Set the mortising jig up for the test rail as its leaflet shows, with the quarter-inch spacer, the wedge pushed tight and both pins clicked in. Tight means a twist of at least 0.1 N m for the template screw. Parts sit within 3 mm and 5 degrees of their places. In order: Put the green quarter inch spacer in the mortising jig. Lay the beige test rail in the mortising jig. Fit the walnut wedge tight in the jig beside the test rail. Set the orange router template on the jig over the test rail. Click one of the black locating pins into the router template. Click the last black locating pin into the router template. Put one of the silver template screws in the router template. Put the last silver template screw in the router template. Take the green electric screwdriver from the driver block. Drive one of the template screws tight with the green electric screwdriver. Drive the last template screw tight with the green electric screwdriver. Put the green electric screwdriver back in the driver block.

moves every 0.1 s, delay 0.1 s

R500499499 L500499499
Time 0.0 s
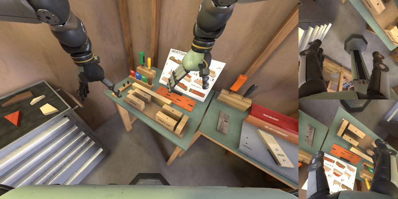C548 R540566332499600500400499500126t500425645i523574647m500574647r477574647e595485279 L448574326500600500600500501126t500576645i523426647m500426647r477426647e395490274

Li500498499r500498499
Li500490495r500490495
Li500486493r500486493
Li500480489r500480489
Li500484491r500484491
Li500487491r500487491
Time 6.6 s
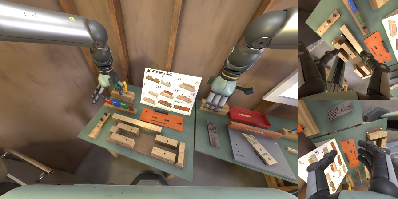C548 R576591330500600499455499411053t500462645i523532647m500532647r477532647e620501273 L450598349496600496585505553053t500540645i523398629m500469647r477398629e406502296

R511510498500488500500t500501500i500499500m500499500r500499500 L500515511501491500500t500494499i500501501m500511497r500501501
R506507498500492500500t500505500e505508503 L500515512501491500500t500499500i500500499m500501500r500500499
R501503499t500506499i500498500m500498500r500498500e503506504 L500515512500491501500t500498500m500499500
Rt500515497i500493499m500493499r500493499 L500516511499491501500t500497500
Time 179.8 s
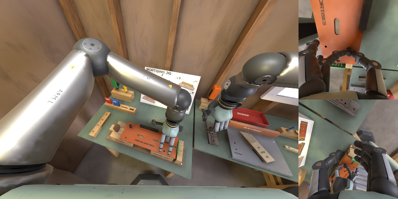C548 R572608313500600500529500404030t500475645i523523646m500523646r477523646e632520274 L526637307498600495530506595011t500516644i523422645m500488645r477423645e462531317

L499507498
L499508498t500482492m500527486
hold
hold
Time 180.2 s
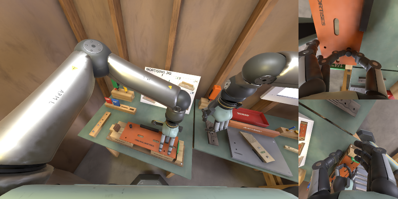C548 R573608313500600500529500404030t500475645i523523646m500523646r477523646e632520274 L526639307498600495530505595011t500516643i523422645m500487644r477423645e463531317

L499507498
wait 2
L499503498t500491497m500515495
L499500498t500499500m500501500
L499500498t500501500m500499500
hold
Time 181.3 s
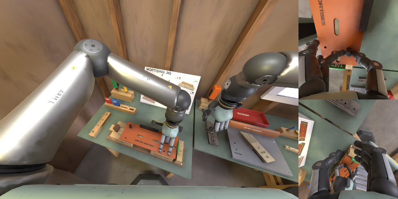C548 R572608312500600500529500404030t500475645i523523646m500523646r477523646e631520273 L525638307498600495530506595016t500519643i523422645m500485645r477423645e462531317

Lt500510501i500483491r500486492
L499498499t500505501i500484490r500486492
L499489499i500488491m500497501r500487491
L499480499i500495496r500489492
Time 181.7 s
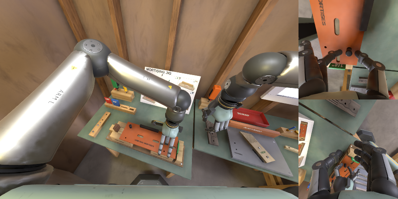C548 R572608312500600500529500404030t500475645i523523646m500523646r477523646e631520273 L525638306498600495530506595032t500526644i523405636m500477646r477409638e462531317

L499478499i500495496r500491493
L499480499
L499485499i500496497
L499492499i500496496
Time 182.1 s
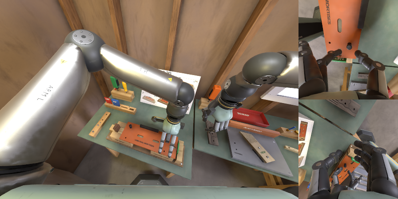C548 R572608312500600500529500404030t500475645i523523646m500523646r477523646e631520273 L526629307498600495530506595033t500526645i523402633m500476646r477398630e460526316

L499496499i500496496r500499499
hold
hold
hold
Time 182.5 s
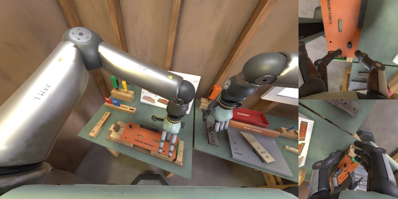C548 R572608312500600500529500404030t500475645i523523646m500523646r477523646e631520273 L525628306498600495530506595033t500526645i523398630m500476646r477398629e460525315

Lt500502501m500497501
Lt500514505m500486504
Lt500528505m500468504
Lt500540501m500458500
Lt500537497m500463496
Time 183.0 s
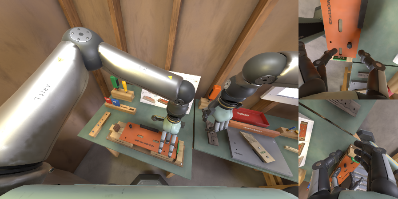C548 R572608312500600500529500404030t500475645i523523646m500523646r477523646e631520273 L525628307498600495530506595055t500536648i523398629m500463650r477397629e460525315

Lt500526496
hold
Lt500510497
Lt500506498
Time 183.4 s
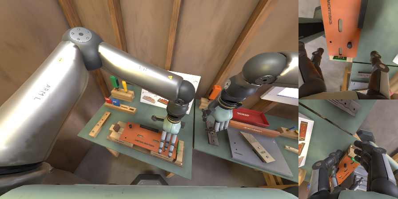C548 R572608312500600500529500404030t500475645i523523646m500523646r477523646e631520273 L525628306498600495530506595126t500572646i523398629m500427647r477397629e460525315

Lt500503499m500499500
L495499500500499500500t500497499m500504500
L488498501500498500500t500493500m500508500
L482498502500497500500t500490500m500511500
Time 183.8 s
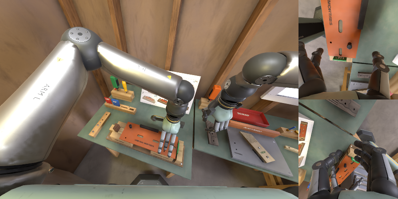C548 R572608312500600500529500404030t500475645i523523646m500523646r477523646e631520273 L524628307498600495529506595126t500573645i523398629m500428647r477397629e459525315

L478497503500497500500t500490500m500511500
L475497503500497500500t500490500m500511500
L472497504500496500500t500492500m500511500
L471497504499495500500t500494499m500511500e472497501
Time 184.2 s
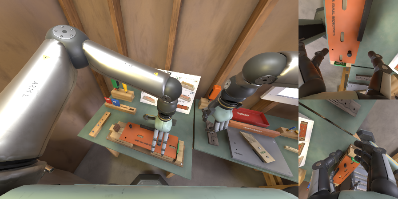C548 R572608312500600500529500404030t500475645i523523646m500523646r477523646e631520273 L515627308498600495525506597102t500562646i523398629m500442647r477397629e450524317

L469497504499495500500t500494499m500511500e472495499
L469498504500495500500t500494499m500512496
L469498504500495500500t500492500m500512492
L468498504500495500500t500491500m500512488
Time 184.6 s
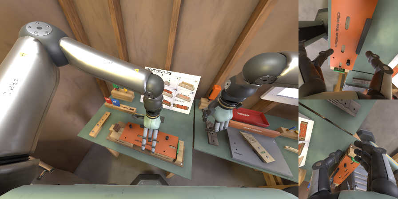C548 R573608312500600500529500404030t500475645i523523646m500523646r477523646e632520273 L502626310499600494517506598081t500555645i523398629m500456645r477397629e437522316

L468499504500495501500t500491499m500510487
L469500503500495501500t500491496m500510491
L469500503500495500500t500491493m500510495
L468500503500495500500t500491490m500510499
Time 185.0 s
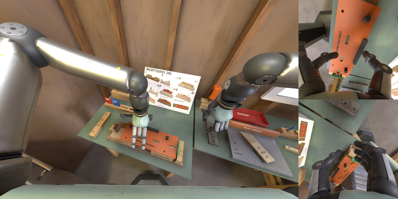C548 R573608312500600500529500404030t500475645i523523646m500523646r477523646e632520273 L489626312499600494509506599058t500545643i523398629m500470631r477397629e424523314

L468500503500495500500t500490488m500505500
L469501503500495500500t500490490m500505500e472500490
L469502504500495500500t500491493m500504500e473500489
L469502504500495500500t500492497m500504500
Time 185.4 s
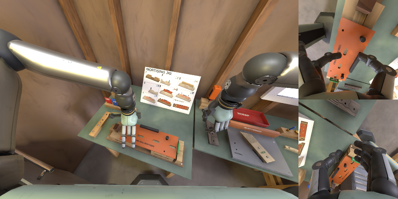C548 R573608312500600500529500404030t500475645i523523646m500523646r477523646e632520273 L475626314500600494502506600037t500533630i523398629m500478631r477397629e411523310

L469502503500495500500t500493500
L469503503500495500500t500494501
L470503503500495500500t500494501
L469504503500495501500
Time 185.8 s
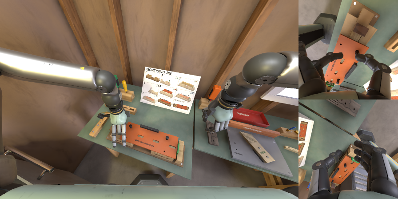C548 R573608312500600500529500404030t500475645i523523646m500523646r477523646e632520273 L462628316501600493494507600027t500525629i523398629m500481631r477397629e398525304

L470505503500495501500t500501500m500501500
L470506503500495500500t500498498i500502502m500505498r500502502e479504485
L470506503500495500500t500500499i500499500m500500499r500500501
L470507503500495500500t500498499m500501499
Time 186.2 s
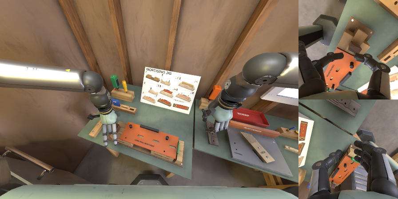C548 R573608312500600500529500404030t500475645i523523646m500523646r477523646e632520273 L449630317501600493487507599022t500523629i523398630m500483630r477398629e388527297

L470508503500495500500t500498500m500498501
L470509503500495500500
L471509502500495501500r500499499
L472510503500495501500
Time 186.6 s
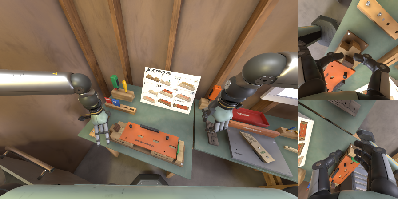C548 R573608312500600500529500404030t500475645i523523646m500523646r477523646e632520273 L437634318502600493480508598022t500522629i523398630m500482630r477399630e379531290

L472511503500495500500
L472513503500495500500r500498498e488509487
L473514502501495500500
L474515502501495500500e488515487
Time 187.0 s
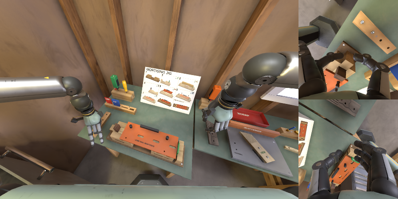C548 R573608312500600500529500404030t500475645i523523646m500523646r477523646e632520273 L424640320502600492472508596022t500521629i523399630m500482630r477399631e373535283

L475515502500495500500e490517489
L475516503500495501500
L478517503500495501500
L481519502500495500500e494513494
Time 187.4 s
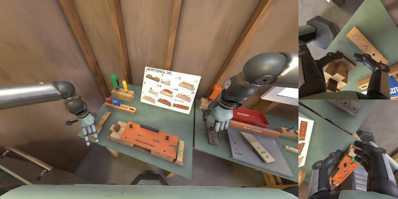C548 R573608313500600500529500404030t500475645i523523646m500523646r477523646e632520273 L413647321503600492465508593022t500521629i523399630m500482630r477399631e368541278

L483519502501496500500e496516495
L486519501501497500500
L492519500500497500500
L498516500e501511504
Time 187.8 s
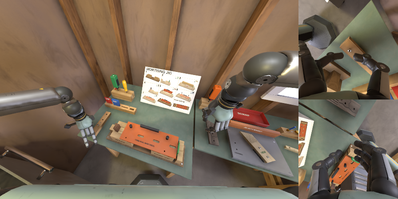C548 R573607313500600500529500404030t500475645i523523646m500523646r477523646e632520273 L406655322504600493459508591022t500521629i523399630m500482630r477399631e366547276

L500512499e502512503
L500507498
hold
hold
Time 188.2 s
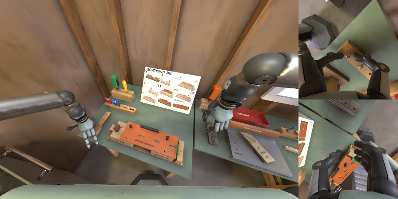C548 R573608313500600500529500404030t500475645i523523646m500523646r477523646e632520273 L406661322503600492458508591022t500521629i523399630m500482630r477399631e367551276

hold
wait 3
L502499500
hold
L501499499
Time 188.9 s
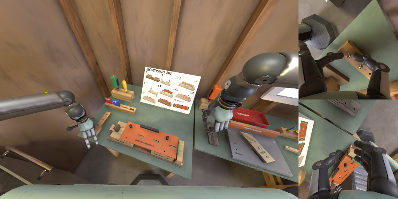C548 R573608313500600500529500404030t500475645i523523646m500523646r477523646e632520273 L406661322503600493458508591022t500521629i523399630m500482630r477399631e367551276

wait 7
L500500499t500499500i500499499r500498498
Li500498498
L500500500
Lt500499500r500497497
hold
hold
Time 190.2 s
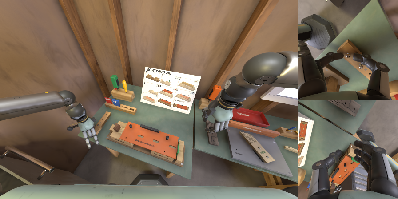C548 R573608313500600500529500404030t500475645i523523646m500523646r477523646e632520273 L406661322503600493458508591020t500520629i523399630m500482630r477399631e367551277

Lt500497500i500499499m500503500r500498498
Lt500496500m500505500
hold
Lt500496500i500498498m500505500
Lm500505500
Lt500497500m500505500
